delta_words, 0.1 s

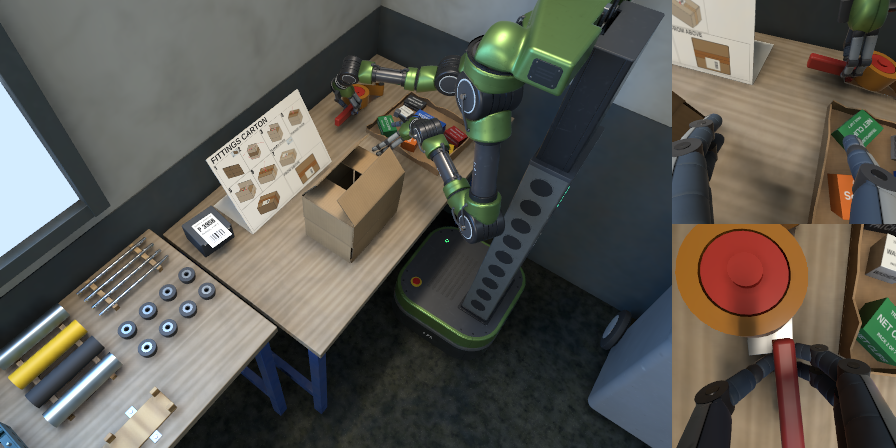R 64 1316 1490, 28 95 11, 84 -19 -51, 16, tips 0 -17 145, 12 17 146, -12 16 146. L 185 1237 1252, -63 71 33, 46 0 89, 126, tips 0 75 146, 12 -74 146, -12 -74 147. Base. Camera 1368, 0 82 58, 100 -1 0

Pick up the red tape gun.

R left 6 up 49 away 9 tipnear 11 cw 8 tipleft 8 close 15t500527486i500478490m500477489 L right 0 tipaway 0t500500500i500500500m500501500 B500500500
